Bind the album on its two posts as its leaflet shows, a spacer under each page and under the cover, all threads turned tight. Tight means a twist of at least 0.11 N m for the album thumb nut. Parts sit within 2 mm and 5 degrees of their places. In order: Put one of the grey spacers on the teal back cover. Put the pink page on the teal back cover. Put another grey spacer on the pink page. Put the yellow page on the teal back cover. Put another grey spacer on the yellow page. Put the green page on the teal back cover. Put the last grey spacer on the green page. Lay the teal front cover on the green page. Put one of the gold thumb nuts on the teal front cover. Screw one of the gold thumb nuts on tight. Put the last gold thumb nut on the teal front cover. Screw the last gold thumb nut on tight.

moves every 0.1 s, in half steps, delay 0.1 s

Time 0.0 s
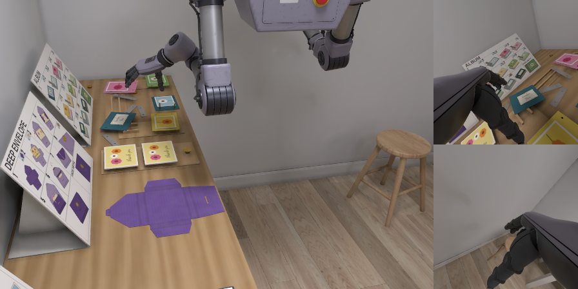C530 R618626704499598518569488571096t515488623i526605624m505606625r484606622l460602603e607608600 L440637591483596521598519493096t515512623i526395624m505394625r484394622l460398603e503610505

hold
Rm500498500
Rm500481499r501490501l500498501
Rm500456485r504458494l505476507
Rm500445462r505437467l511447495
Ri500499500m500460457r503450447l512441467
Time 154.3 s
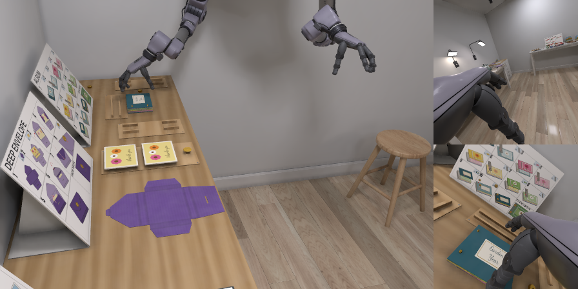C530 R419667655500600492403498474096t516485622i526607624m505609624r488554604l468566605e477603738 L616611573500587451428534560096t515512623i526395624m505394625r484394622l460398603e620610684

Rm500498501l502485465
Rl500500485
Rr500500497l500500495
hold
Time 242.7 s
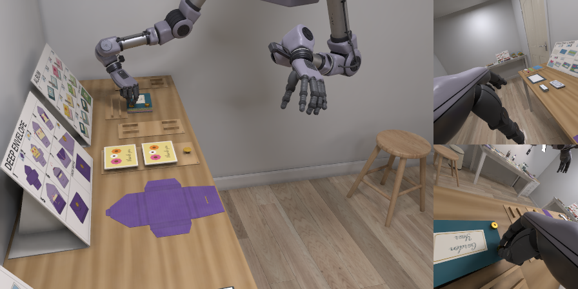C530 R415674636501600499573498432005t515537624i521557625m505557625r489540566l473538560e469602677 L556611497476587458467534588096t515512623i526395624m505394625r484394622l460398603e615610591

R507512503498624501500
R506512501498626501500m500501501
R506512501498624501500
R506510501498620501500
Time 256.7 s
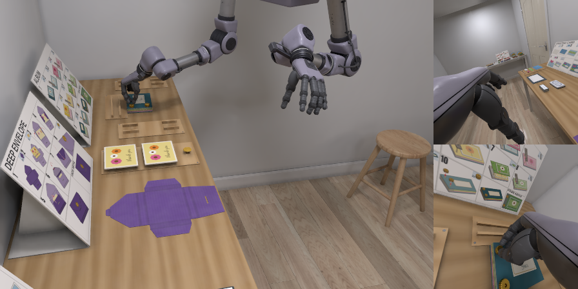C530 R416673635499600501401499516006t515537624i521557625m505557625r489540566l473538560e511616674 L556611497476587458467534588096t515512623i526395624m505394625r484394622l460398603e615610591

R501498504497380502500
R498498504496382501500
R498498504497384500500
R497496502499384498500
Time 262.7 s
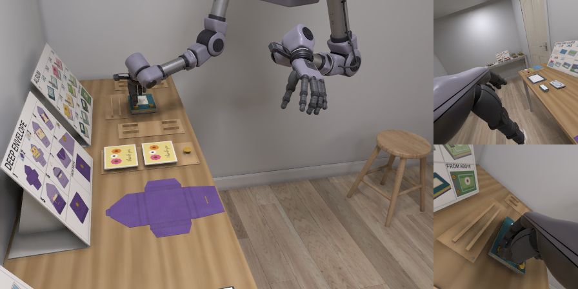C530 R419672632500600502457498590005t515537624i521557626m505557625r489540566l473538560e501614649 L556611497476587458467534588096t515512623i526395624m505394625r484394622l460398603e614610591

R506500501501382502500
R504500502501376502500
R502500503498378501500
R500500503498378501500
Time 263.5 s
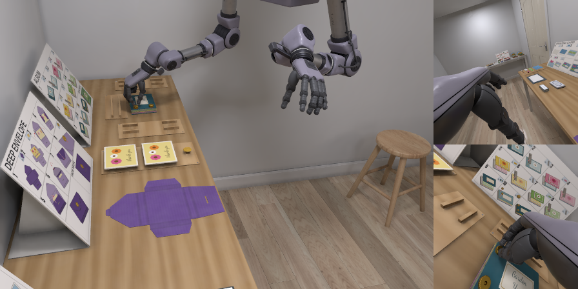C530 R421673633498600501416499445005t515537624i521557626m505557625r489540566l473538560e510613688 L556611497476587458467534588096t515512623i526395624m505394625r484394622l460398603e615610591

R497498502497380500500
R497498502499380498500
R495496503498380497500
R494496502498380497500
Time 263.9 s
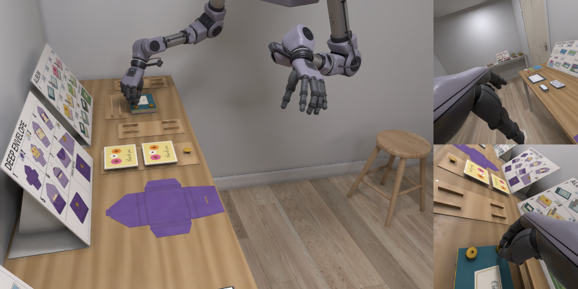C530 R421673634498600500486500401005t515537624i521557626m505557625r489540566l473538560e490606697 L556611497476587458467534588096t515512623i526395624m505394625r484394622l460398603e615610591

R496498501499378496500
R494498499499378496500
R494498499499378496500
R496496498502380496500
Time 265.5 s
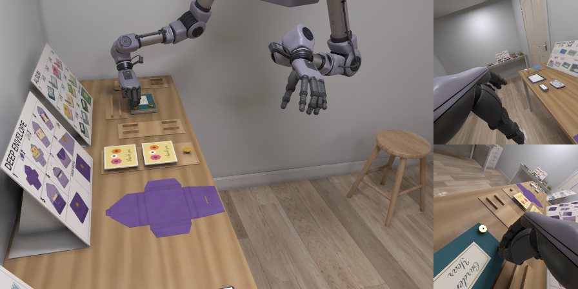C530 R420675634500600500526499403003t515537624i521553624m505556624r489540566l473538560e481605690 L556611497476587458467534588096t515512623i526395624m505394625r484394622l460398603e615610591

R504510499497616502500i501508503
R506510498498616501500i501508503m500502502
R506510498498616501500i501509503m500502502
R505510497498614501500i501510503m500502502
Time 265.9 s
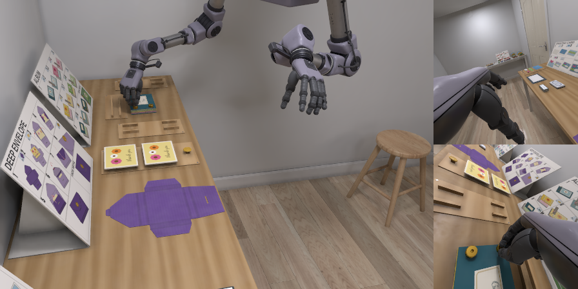C530 R420674633499600499448499414003t515537624i521554625m505556625r489540566l473538560e500609695 L556611497476587458467534588096t515512623i526395624m505394625r484394622l460398603e615610591

R506512498498614501500
R503514498500614500500
R504514499502614499500i500498499m500503502
R504516499502614499500i500494498
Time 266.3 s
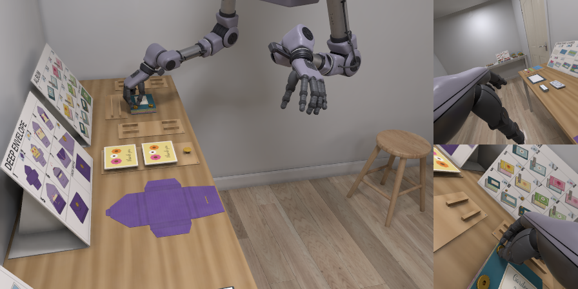C530 R420675632498600499403498477007t515537624i522563627m505556625r489540566l473538560e514615679 L556611497476587457467534588096t515512623i526395624m505394625r484394622l460398603e614610591

R506516501502604499500
R507516503502588499500
R508516504502560499500
R504514502502528499500
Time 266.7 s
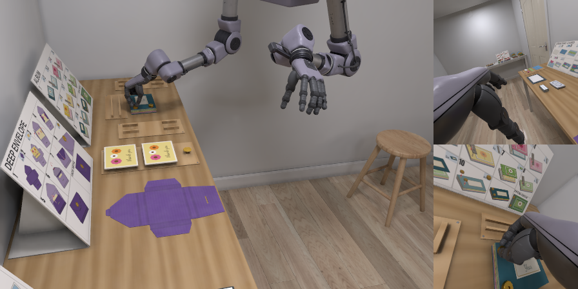C530 R420675632497600500407497536005t514538624i521557625m505560627r489540566l473538560e514616664 L556611497476587457467534588096t515512623i526395624m505394625r484394622l460398603e614610591

hold
Rm500498499
Rt501498501
R504508502m500497499
R501498502500500500500m500497499
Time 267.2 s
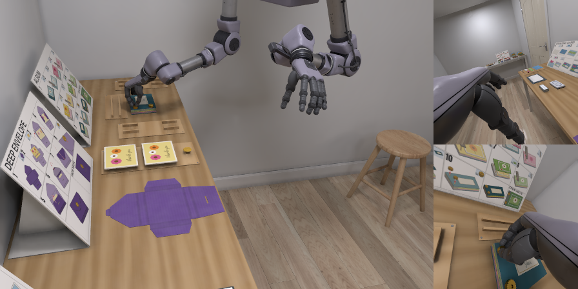C530 R420675632498600501408498539005t515538624i521557625m505559627r489540566l473538560e514616663 L556611497476587458467534588096t515512623i526395624m505394625r484394622l460398603e615610591

R500492500m500497498
R500486500
R499486498
Rt500501500
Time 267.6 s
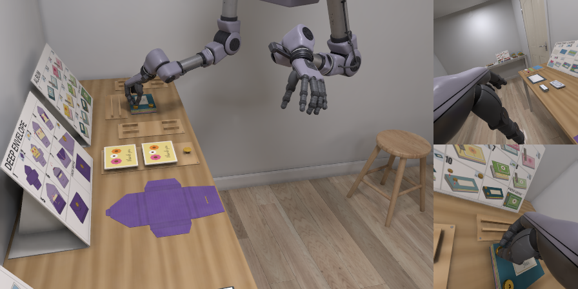C530 R420673632498600501408498539006t515536625i521557625m505556625r489540566l473538560e514616664 L556611497476587458467534588096t515512623i526395624m505394625r484394622l460398603e614610591

Rm500501500
R500500500
R500500500500498500500
R504500499500474500500t500496500i500503500m500504501
R508498497500442497500t500492500i501507500m500507501
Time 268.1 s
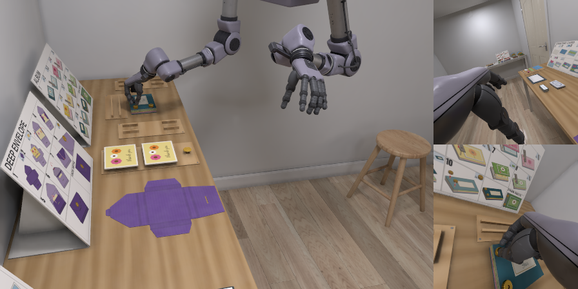C530 R420672632498600501405498533007t515536625i521558625m505558625r489540566l473538560e515616665 L556611497476587458467534588096t515512623i526395624m505394625r484394622l460398603e614610591

R513498501500414497500t500490499i501510500m500510500
R513496505499394498500t500489500i501511500m500511500
R515498511500384500500t500489500i501511500m500511500
R512498514500382500500t500489500i501511500m500511500
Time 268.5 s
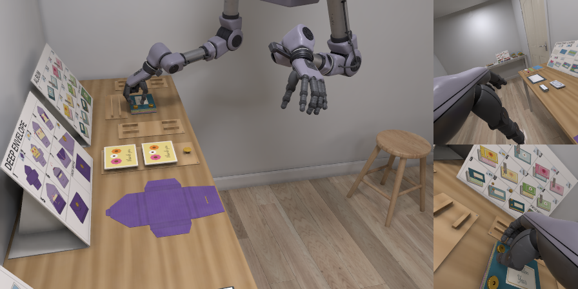C530 R423672633499600501406499465033t515523625i523571625m505571625r489540566l473538560e515614682 L556611497476587458467534588096t515512623i526395624m505394625r484394622l460398603e615610591

R509498516499382498500t500489500i501510500m500511500
R505498521498382497500t500488500i501510500m500511500
R497500524498382497500t500490500i501509500m500509500
R491500526498380497500
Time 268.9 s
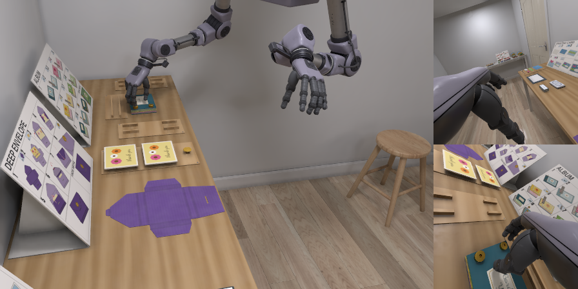C530 R424673637499600501463501407060t515510625i524584625m505585625r489540566l473538560e498606701 L556611497476587458467534588096t515512623i526395624m505394625r484394622l460398603e615610591

R482500523498382497500
R478500521498384497500
R476500515499394498500
R475500510502410499500
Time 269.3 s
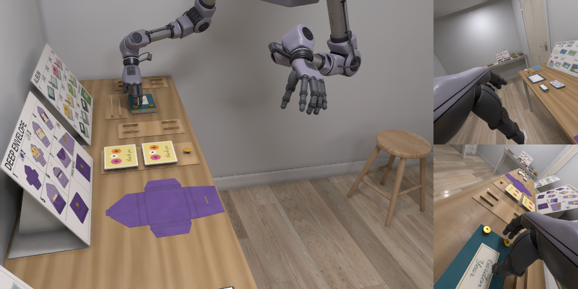C530 R420673641499600499540500408065t515507625i524587625m505587625r489540566l473538560e478603694 L556611497476587458467534588096t515512623i526395624m505394625r484394622l460398603e614610591

R482500505503440498500
R492498503503472498500
R501500502
hold
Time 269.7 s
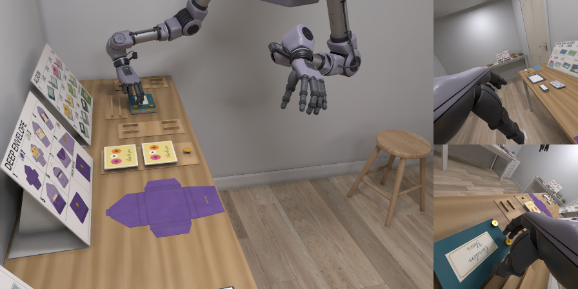C530 R418673642499600500563501423065t515507625i524587625m505587625r489540566l473538560e472602685 L556611497476587458467534588096t515512623i526395624m505394625r484394622l460398603e614610591

hold
hold
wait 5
R502506499
R502512496
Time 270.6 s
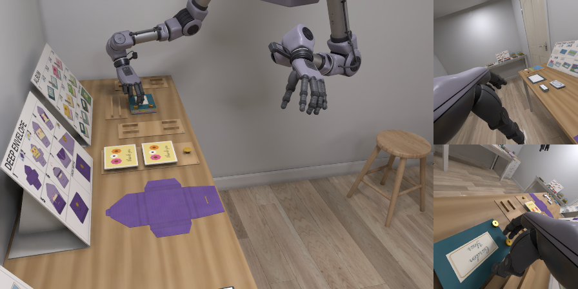C530 R418673642500600501563501423065t515507625i524587625m505587625r489540566l473538560e472603685 L556611497476587458467534588096t515512623i526395624m505394625r484394622l460398603e615610591

R502514496
R502514499
R503520500
R504526502
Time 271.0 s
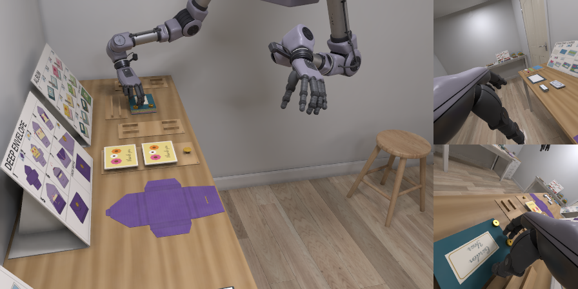C530 R418675641500600500564500423065t515507625i524587625m505586624r489540566l473538560e472603683 L556611497476587458467534588096t515512623i526395624m505394625r484394622l460398603e615610591

R506528501503504500500
R506528501503508500500m500502504
R507526503506520501500m500502505
R506524501507532503500m500503506
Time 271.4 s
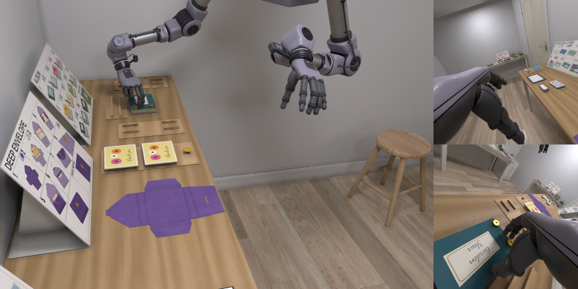C530 R419676641501600497562497421064t515507625i524587625m505585621r489540566l473538560e473603685 L556611497476587458467534588096t515512623i526395624m505394625r484394622l460398603e615610591

R507524500508542504500m500504507
R506524498508544504500
R502524496508542501500m500505508
R498526497508534501500m500506508
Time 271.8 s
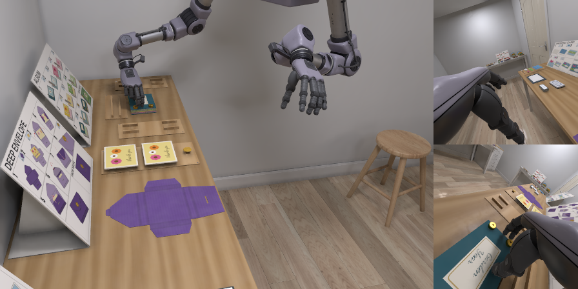C530 R421675640501600496540497408063t515507625i524587625m505584622r489540566l473538560e478603693 L556612497476587458467534588096t515512623i526395624m505394625r484394622l460398603e615610591

R500526500508526501500m500508507
R503528505510518500500
Rm500510506
Rm500511506
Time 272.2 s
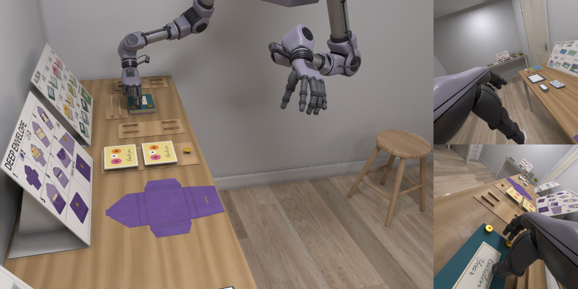C530 R421675639501600496526496404063t515507625i524587625m505582624r489540566l473538560e480603696 L556611497476587458467534588096t515512623i526395624m505394625r484394622l460398603e615610591

hold
R501530504m500512505
Rm500512505
R497530502m500513505
R494530502m500514505
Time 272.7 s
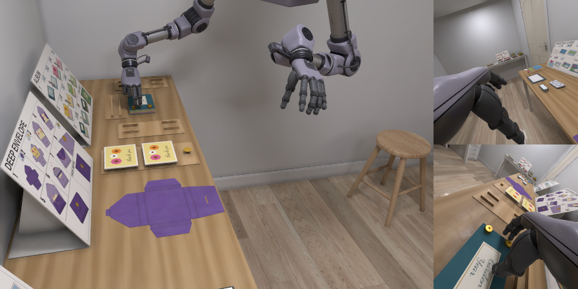C530 R420675640500600496526496404063t515507625i524587625m505583624r489540566l473538560e480603696 L556611497476587458467534588096t515512623i526395624m505394625r484394622l460398603e615610591

R492530499
R488530496m500515505
R488530496
R494530499m500515504
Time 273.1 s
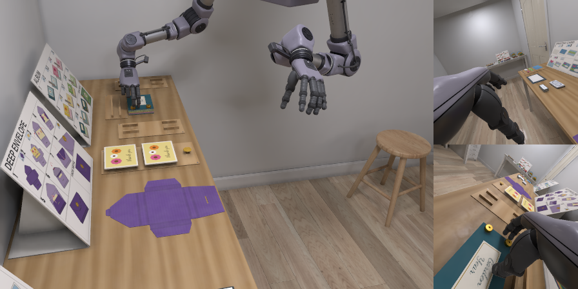C530 R418675639500600496526496404064t515507625i524587625m505584624r489540566l473538560e479603694 L556611497476587458467534588096t515512623i526395624m505394625r484394622l460398603e614610591

R498530501
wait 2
R497530500
R496530498
R493528497
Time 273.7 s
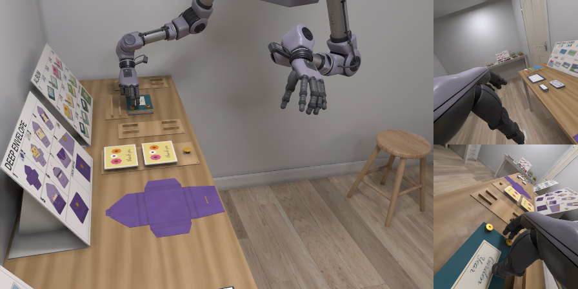C530 R418675639501600496527496404064t515507625i524587625m505585624r489540566l473538560e478603693 L556611497476587458467534588096t515512623i526395624m505394625r484394622l460398603e615610591

R492528496
R493528497
R493528497
hold
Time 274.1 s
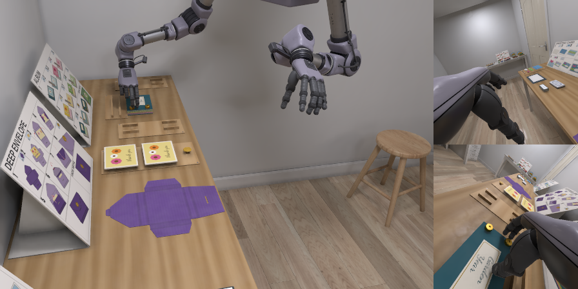C530 R418675639501600496527496404064t515507625i524587625m505585624r489540566l473538560e478603693 L556611497476587458467534588096t515512623i526395624m505394625r484394622l460398603e615610591

hold
R493528497m500513505
R490528497
hold
Rm500513505
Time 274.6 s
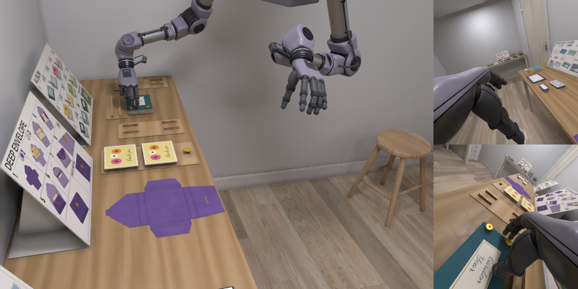C530 R418675638501600496527495404064t515507625i524587625m505585624r489540566l473538560e477603692 L556611497476587458467534588096t515512623i526395624m505394625r484394622l460398603e615610591

R488528496
hold
hold
hold
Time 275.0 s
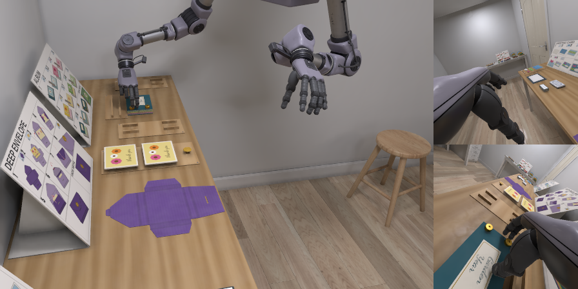C530 R418675638502600496528495404064t515507625i524587625m505585624r489540566l473538560e477603692 L556611497476587458467534588096t515512623i526395624m505394625r484394622l460398603e615610591

R497518502
R503506508
R503500505
R503496500508504501500
R502492496m500508501
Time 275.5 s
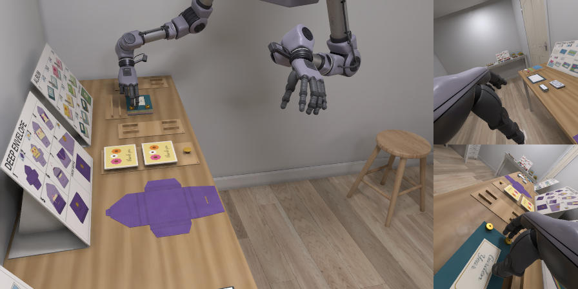C530 R417674640500600498526498403067t515507625i524587625m505591628r489540566l473538560e478603695 L556611497476587458467534588096t515512623i526395624m505394625r484394622l460398603e614610591

R500484497m500497498
R498476501m500491497
R501474502501502502500m500492497
R511472502499508508500m500495499
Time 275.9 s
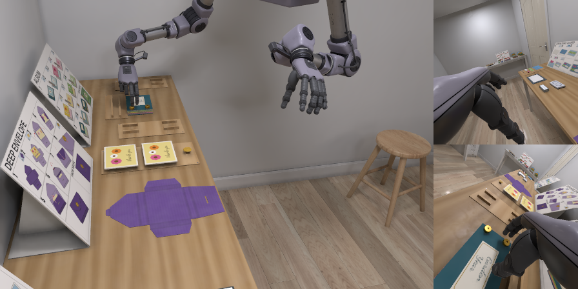C530 R418670640500600500525500403067t515507625i524587625m505590626r489540566l473538560e479602697 L556611497476587458467534588096t515512623i526395624m505394625r484394622l460398603e614610591

R524472503494514516500
R545472508488524525500m500499500
R560468509485534530500
R575466508482542530500
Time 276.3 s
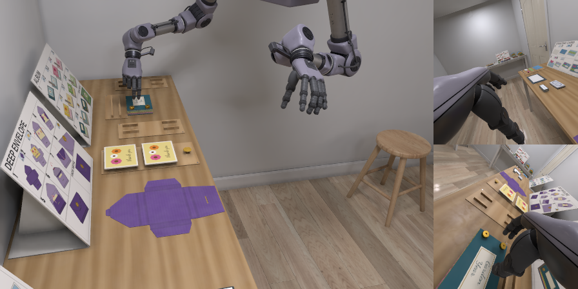C530 R423664640486599497512498401065t515507625i524587625m505587626r489540566l473538560e491596714 L556611497476587458467534588096t515512623i526395624m505394625r484394622l460398603e615610591

R577468505478544525500
R580468502477546519500
R581470507476546515500
R581470507475546513500
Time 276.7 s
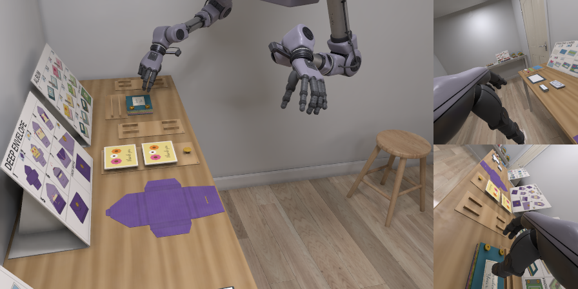C530 R438656641469595490482484403065t515507625i524587625m505587625r489540566l473538560e516592724 L556611497476587458467534588096t515512623i526395624m505394625r484394622l460398603e615610591

R576474507474542516500
R558482506480532514500
R538490505485522510500
R517496503
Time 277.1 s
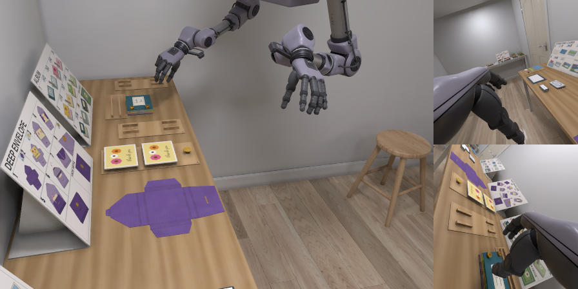C530 R452651643457589485460467415065t515507625i524587625m505587625r489540566l473538560e543591718 L556611497476587458467534588096t515512623i526395624m505394625r484394622l460398603e615610591

hold
R500502500
hold
hold
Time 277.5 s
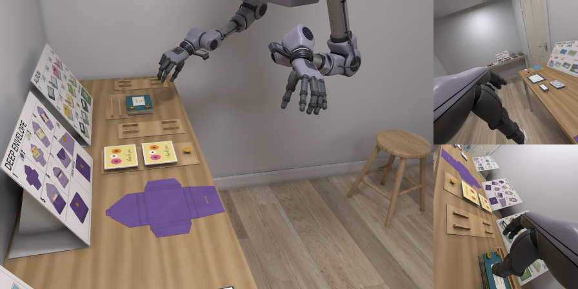C530 R453651643456588485458464417065t515507625i524587625m505587625r489540566l473538560e544591717 L556611497476587458467534588096t515512623i526395624m505394625r484394622l460398603e614610591

hold
hold
hold
hold
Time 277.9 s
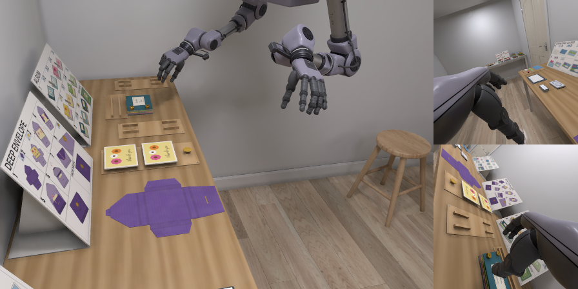C530 R453651643456588485458464417065t515507625i524587625m505587625r489540566l473538560e544591717 L556611497476587458467534588096t515512623i526395624m505394625r484394622l460398603e614610591

hold
hold
hold
hold
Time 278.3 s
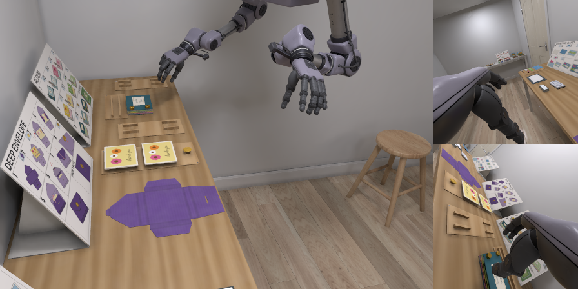C530 R453651643456588485458464417065t515507625i524587625m505587625r489540566l473538560e544591717 L556611497476587458467534588096t515512623i526395624m505394625r484394622l460398603e614610591

done
